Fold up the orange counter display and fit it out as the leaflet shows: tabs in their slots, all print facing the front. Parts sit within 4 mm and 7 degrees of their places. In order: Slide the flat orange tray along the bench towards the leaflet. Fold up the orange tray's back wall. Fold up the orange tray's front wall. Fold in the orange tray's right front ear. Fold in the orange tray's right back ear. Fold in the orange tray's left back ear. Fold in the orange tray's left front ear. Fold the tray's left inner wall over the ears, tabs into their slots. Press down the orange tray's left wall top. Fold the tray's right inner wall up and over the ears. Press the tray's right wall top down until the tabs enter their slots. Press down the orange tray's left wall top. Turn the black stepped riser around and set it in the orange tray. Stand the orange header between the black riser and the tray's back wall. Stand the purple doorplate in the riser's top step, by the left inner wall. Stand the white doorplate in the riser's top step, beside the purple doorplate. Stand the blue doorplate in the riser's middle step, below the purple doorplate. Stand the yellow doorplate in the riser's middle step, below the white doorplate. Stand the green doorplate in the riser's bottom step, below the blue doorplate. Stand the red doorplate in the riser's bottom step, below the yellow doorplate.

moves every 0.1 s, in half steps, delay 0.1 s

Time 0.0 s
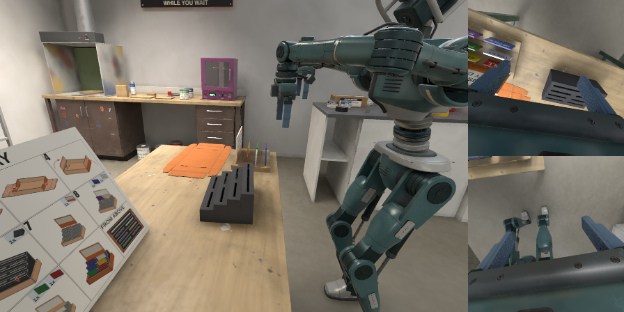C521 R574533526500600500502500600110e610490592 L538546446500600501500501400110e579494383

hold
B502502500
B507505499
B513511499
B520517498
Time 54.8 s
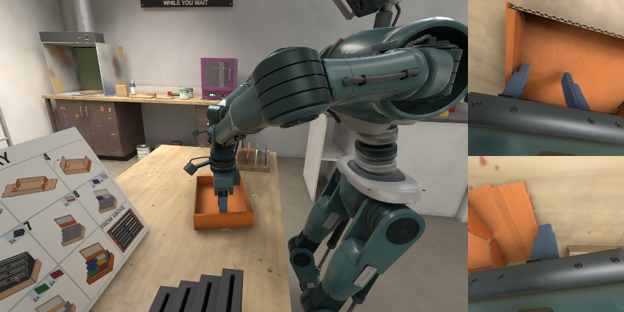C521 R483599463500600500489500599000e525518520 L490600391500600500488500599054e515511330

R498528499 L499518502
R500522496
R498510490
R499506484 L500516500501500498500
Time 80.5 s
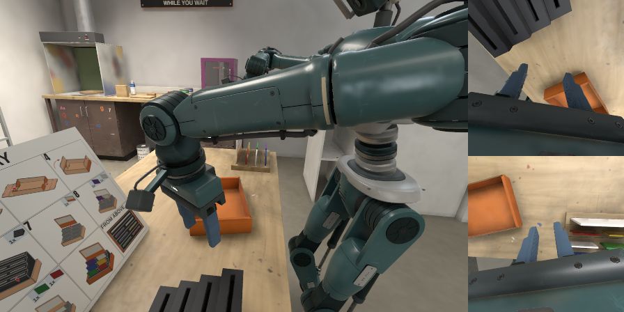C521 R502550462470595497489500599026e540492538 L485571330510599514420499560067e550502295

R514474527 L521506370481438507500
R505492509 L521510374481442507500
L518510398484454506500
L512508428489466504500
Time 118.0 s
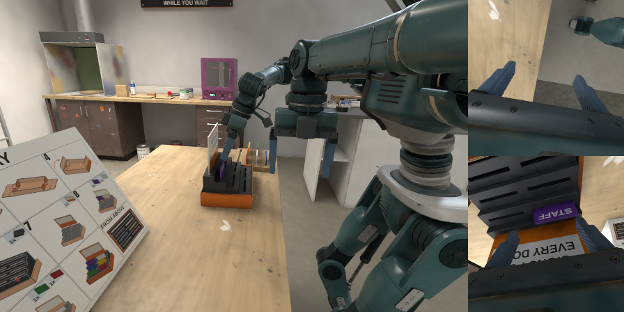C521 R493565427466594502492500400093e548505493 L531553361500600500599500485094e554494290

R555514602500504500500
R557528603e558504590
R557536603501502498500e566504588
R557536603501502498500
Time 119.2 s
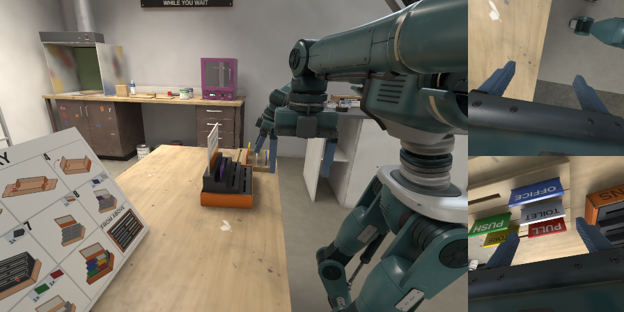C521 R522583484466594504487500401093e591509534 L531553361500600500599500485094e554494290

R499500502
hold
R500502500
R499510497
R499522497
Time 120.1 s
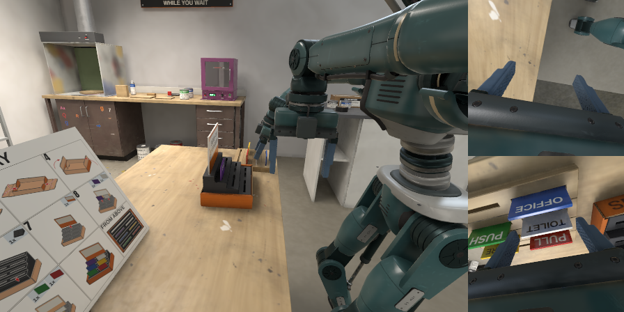C521 R522591483466594504487500401093e589512533 L531553361500600500599500485094e553494290

R500514500
hold
hold
R500498500
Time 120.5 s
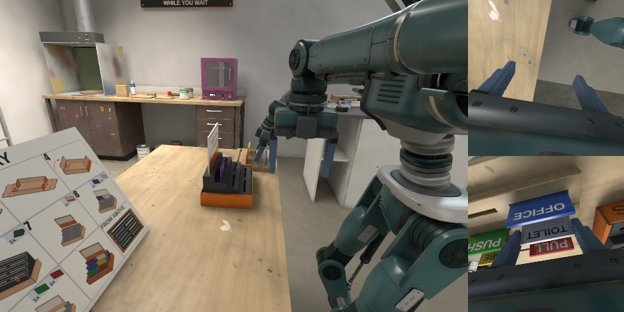C521 R522592483466594504487500401079e589513533 L531553361500600500599500485094e553494290

R500488500
R499474497
R498458490500500500490
R493444479
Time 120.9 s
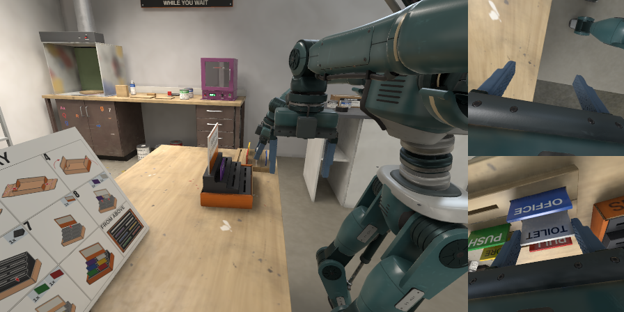C521 R522586482466594504487500401079e589511533 L531553361500600500599500485094e553494290

R482434449500498500500e461478484
R470430423501496498500e436474471
R461432410501496498500e419472456
R455442409500496500500
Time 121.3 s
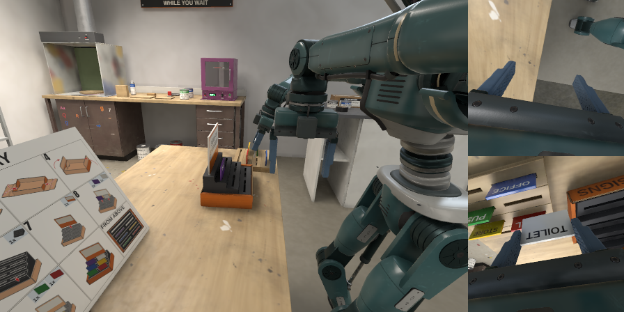C521 R516573469466594504489500401079e578506528 L531553361500600500599500485094e553494290

R438462412500496500500
R420478417500496500500
R408486424499496502500
R410488434499496502500
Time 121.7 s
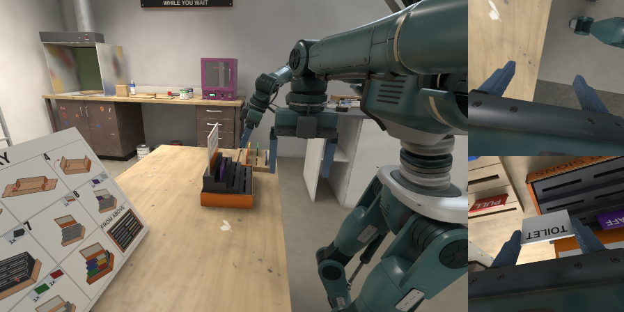C521 R501567451466594503491500400079e560505513 L531553361500600500599500485094e553494290

R432502456
R460520476
R483532494
R494528499
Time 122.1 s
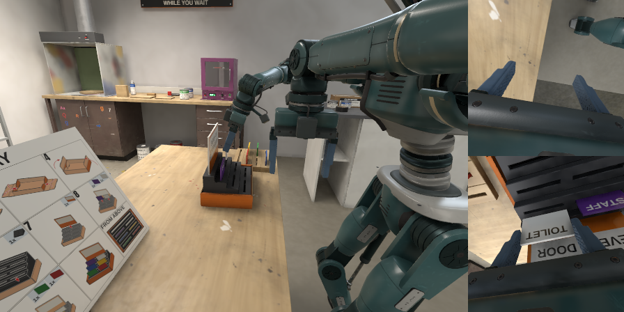C521 R491570444466594503492500400079e554507504 L531553361500600500599500485094e553494290

R499518502
hold
hold
hold
hold
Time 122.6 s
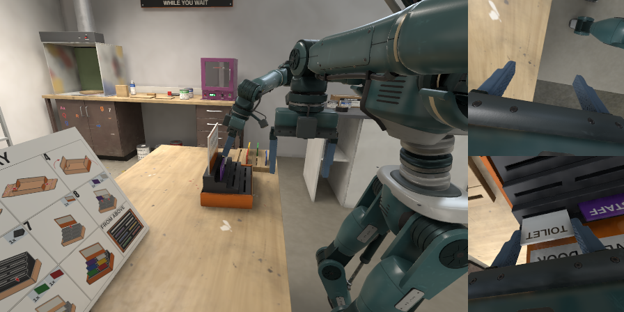C521 R491572444466594502492500400079e554508504 L531553361500600500599500485094e554494290

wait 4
R497506501
R495512502
R496510503
R499504502
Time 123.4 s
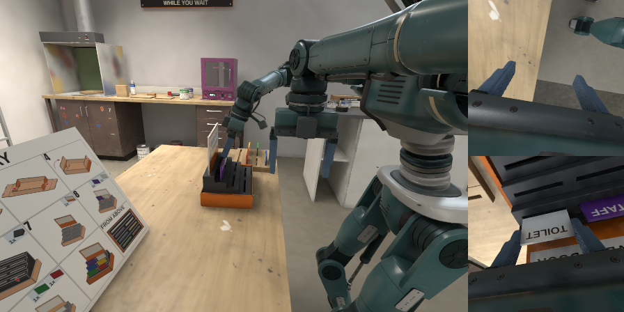C521 R490574445466594502493500400079e554509504 L531553361500600500599500485094e554494290

hold
hold
R500506500501500498500
R500510500
R500512500
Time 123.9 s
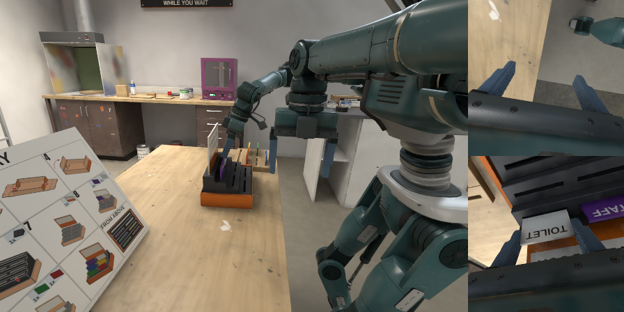C521 R490574445466594503492500400079e554509503 L531553361500600500599500485094e554494290

R500512500
hold
hold
hold
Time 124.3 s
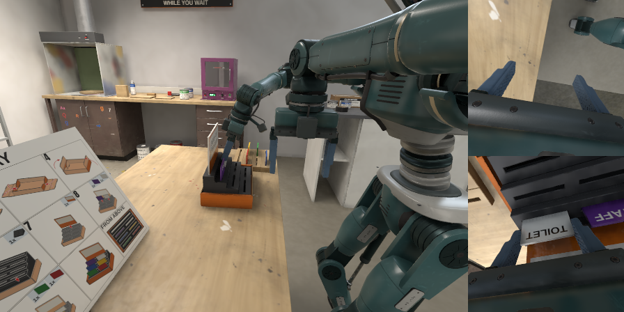C521 R490576445466594503492500400079e554510503 L531553361500600500599500485094e554494290

R500506500e500498500
R500512500e500498500
R500516500
R500518500
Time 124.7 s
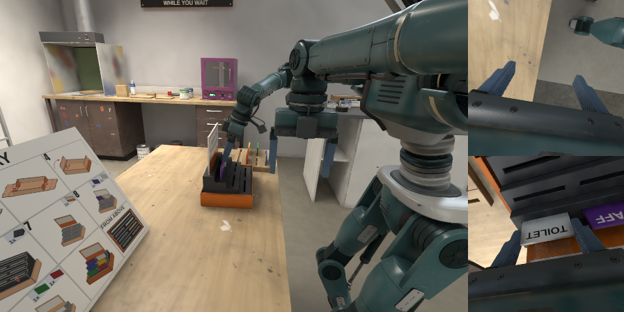C521 R490578445466594503493500400079e553510503 L531553361500600500599500485094e554494290

R500514500
hold
hold
R500512500501500498514
hold
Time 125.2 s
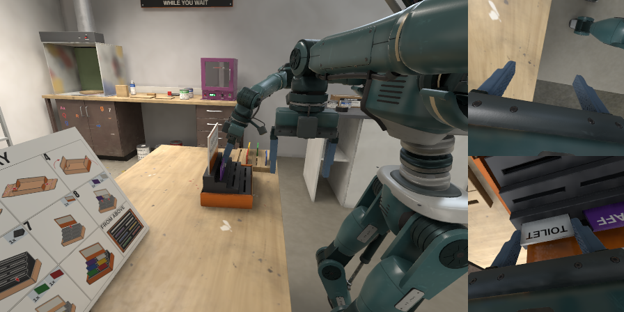C521 R490578445466594502492500400079e554510503 L531553361500600500599500485094e554494290

hold
hold
R500496500
R500482500
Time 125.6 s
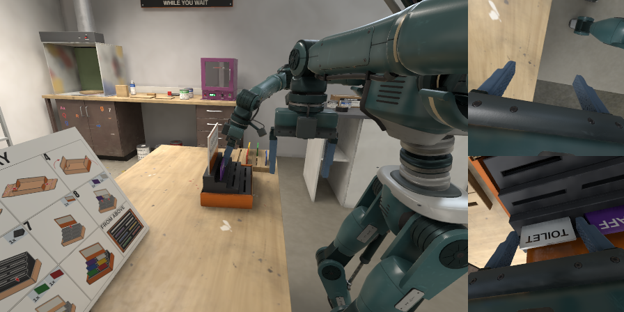C521 R490580445466594503492500400093e553511503 L531553361500600500599500485094e554494290

R500466500
R500456500
R505456504
R521460521
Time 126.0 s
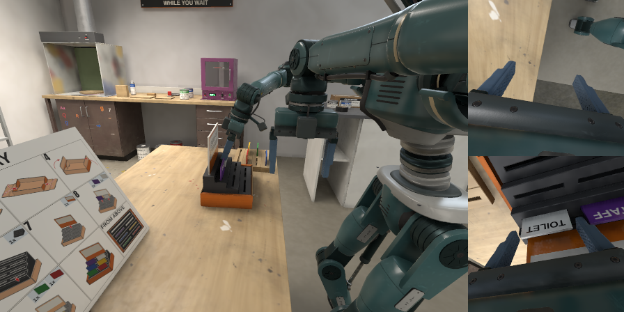C521 R491573445466594503493500400093e554507504 L531553361500600500599500485094e554494290

R544470543500502500500
R570494567500504500500
R589520583500504500500
R600536588500504500500e591506586
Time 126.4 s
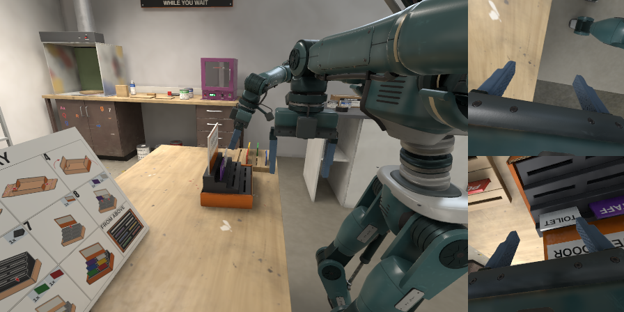C521 R501569455466594503491500400093e565506518 L531553361500600500599500485094e554494290

R601538589500504500500
R600542586500504500500
R597546580499504497500
R576540563
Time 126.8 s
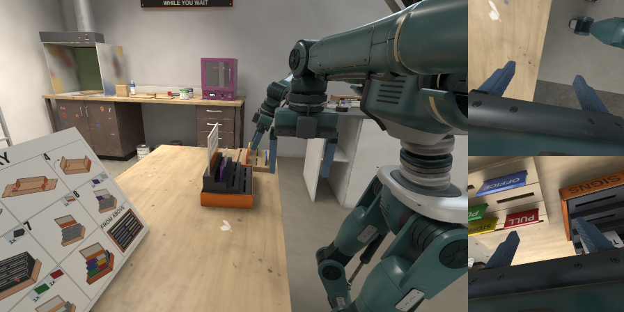C521 R522577474466594504488500401093e588508533 L531553361500600500599500485094e554494290

R552528543500502500500
R527516522
hold
hold
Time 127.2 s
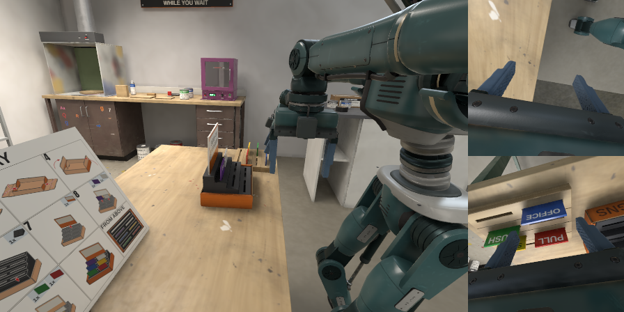C521 R532582482466594504487500401093e597509536 L531553361500600500599500485094e554494290

hold
hold
R500510500
R499522502
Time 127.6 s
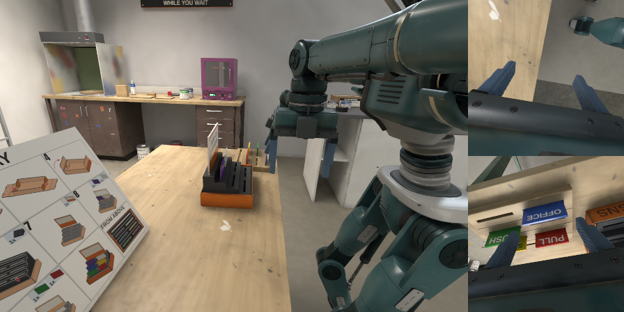C521 R532583482466594504487500401093e597509536 L531553361500600500599500485094e554494290

R499536502
R500540500
R501536498
R500526500500500500479e491506496
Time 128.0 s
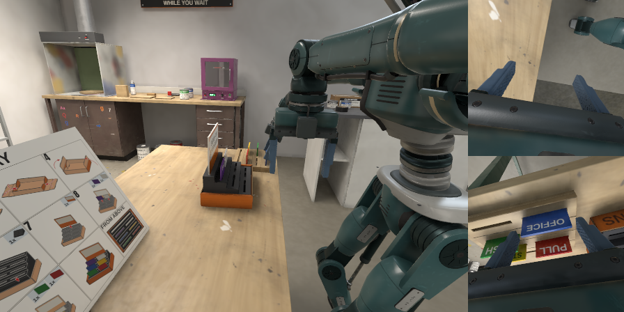C521 R532590482466594504487500401093e595512536 L531553361500600500599500485094e554494290

R500514500e494496499
Re496498498
R500500500
R500498500
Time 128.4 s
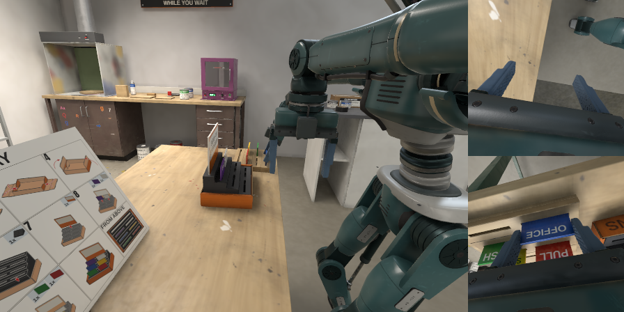C521 R532592482466594504487500401079e594512535 L531553361500600500599500485094e553494290

R500488500
R499476497500500500490
R494462488
R486452473
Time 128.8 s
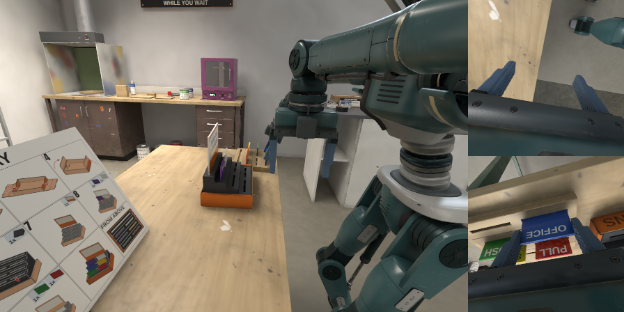C521 R531588481466594504487500401079e594511535 L531553361500600500599500485094e553494290

R469452440500498500500
R452460410e402494455
R442464394500498500500e386488438
R441464392500496500500
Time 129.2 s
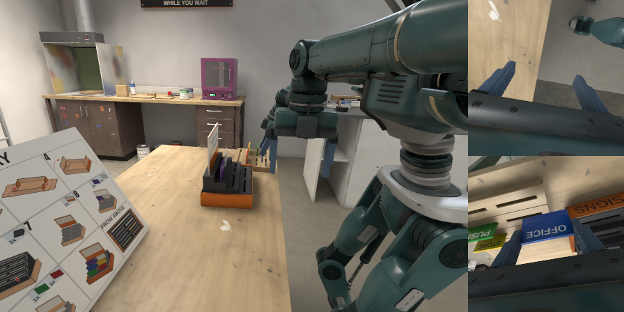C521 R522579465466594504488500401079e577509527 L531553361500600500599500485094e553494290

R440470391500496500500
R440478391
R438480390500498500500
R439480388499496502500e425494397
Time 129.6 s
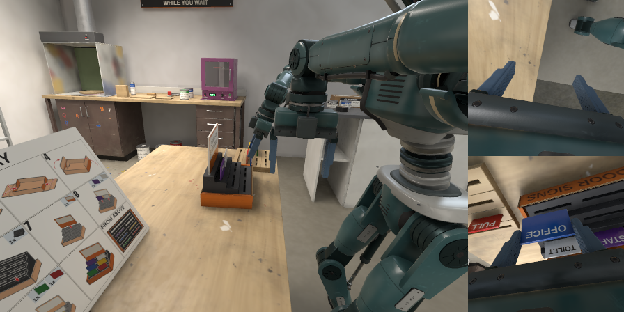C521 R510573441467594504490500401079e557509509 L531553361500600500599500485094e553494290

R439480388499496502500
R442484394499496502500
R459502425
R478524458
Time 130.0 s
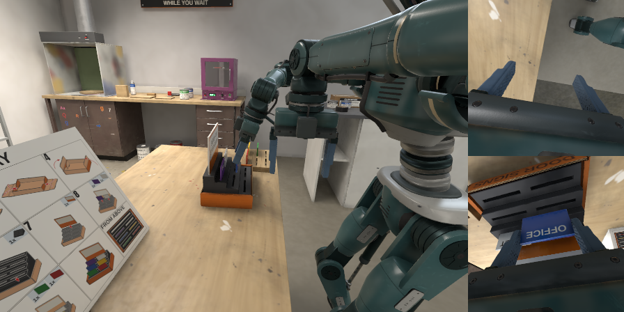C521 R499571420466594503492500400079e546508489 L531553361500600500599500485094e554495290

R490534484
R497530496
R500518500
hold
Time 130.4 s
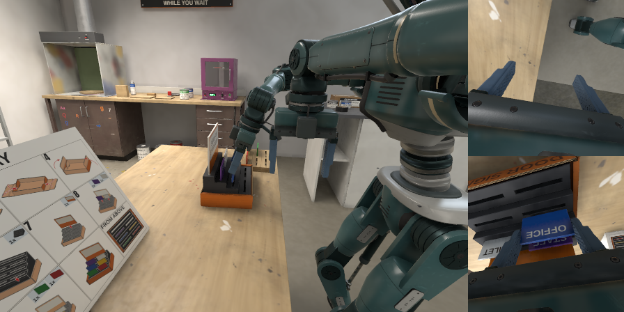C521 R498576418466594502492500400079e546512486 L531553361500600500599500485094e554495290

R499500502
hold
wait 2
R500506500
R503512499501498498500
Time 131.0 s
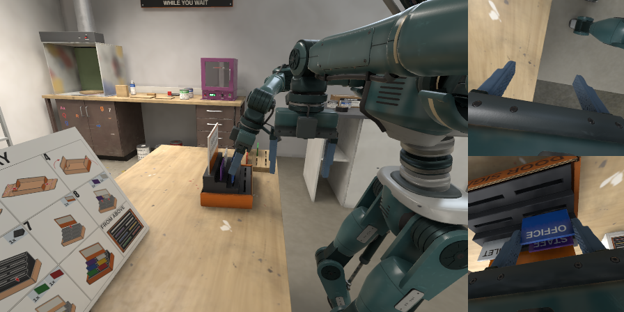C521 R497576418466594502492500400079e546512486 L531553361500600500599500485094e554495290

R503512499
hold
hold
hold
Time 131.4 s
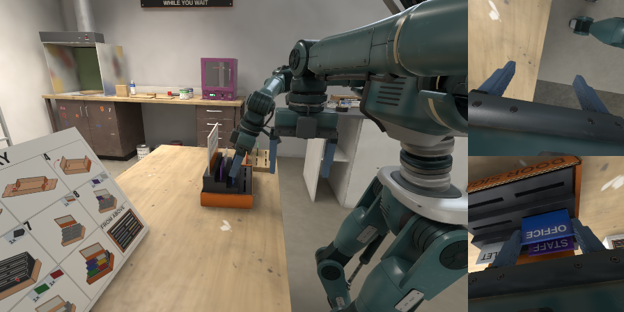C521 R498578418466594502493500400079e546513486 L531553361500600500599500485094e554495290

R500504500499502502500
R500510500
R500512500
R500512500
hold
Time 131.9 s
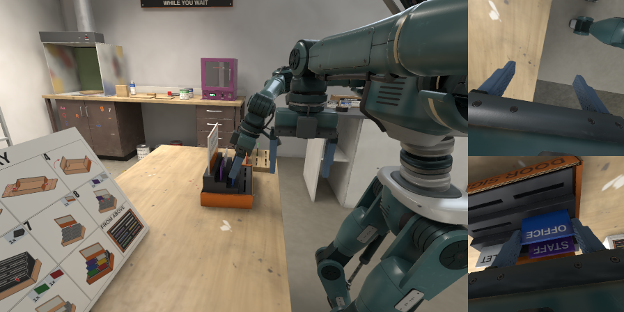C521 R498580418466594502492500400079e546514486 L531553361500600500599500485094e554495290

hold
hold
R500508500
R500514500
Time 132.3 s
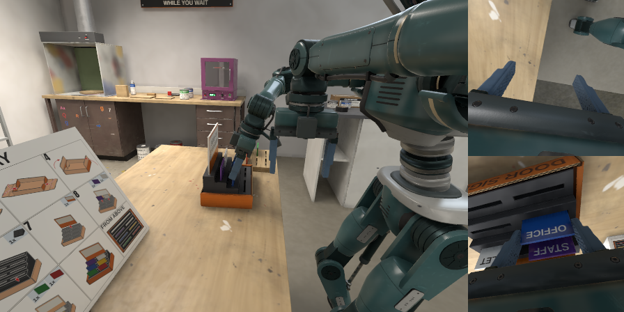C521 R498581418465594502492500400079e546514486 L531553361500600500599500485094e554495290

R500520500
R500522500
R500518500
hold
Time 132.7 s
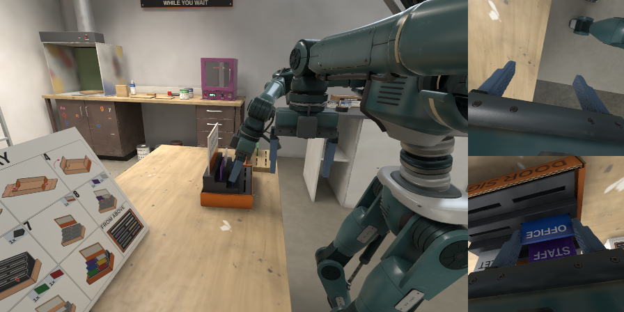C521 R498582418465594502492500400079e546515485 L531553361500600500599500485094e554495290

hold
R500516500501500498514
hold
hold
hold
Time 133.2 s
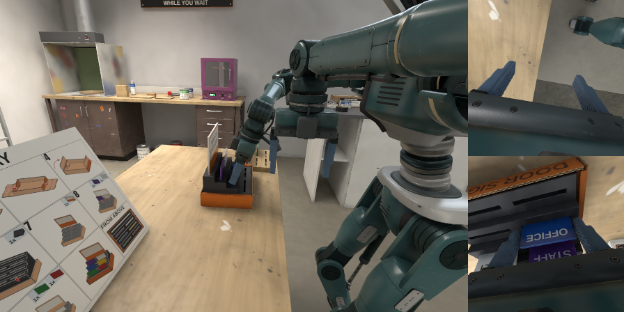C521 R498585418466594503492500400093e546516485 L531553361500600500599500485094e554495290

R500494500
R500480500
R500462500
R500454500
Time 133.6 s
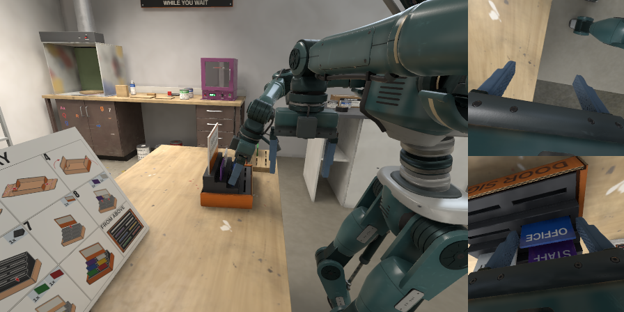C521 R498582418466594503492500400093e546514486 L531553361500600500599500485094e554495290

R500454504
R505454527
R511452556
R518464591500502500500
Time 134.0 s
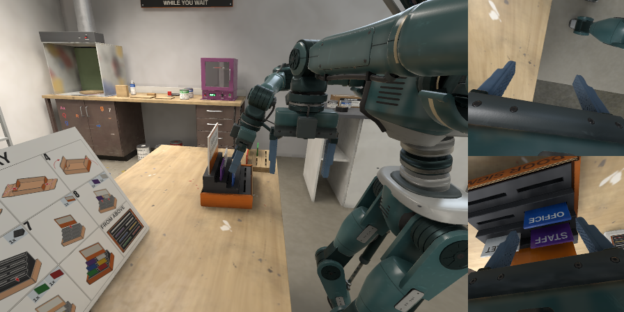C521 R499570424466594503492500400093e547509492 L531553361500600500599500485094e554495290

R525478614
R528494625500502500500e566488607
R529506628500502500500e576494601
R532512627501504498500e582498593
